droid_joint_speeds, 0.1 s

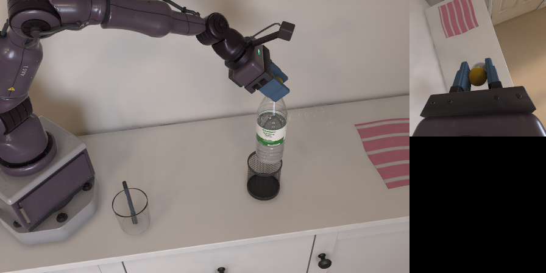R joints -7 33 48 96 112 -30 59, 414 360 1116, 57 40 -72, 57 -82 0, 31. Camera 740 -250 1646, -47 54 -70, 79 61 -5

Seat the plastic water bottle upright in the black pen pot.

[0.05, -0.06, 0.01, 0.08, 0.01, 0.04, 0.01, 1.00]
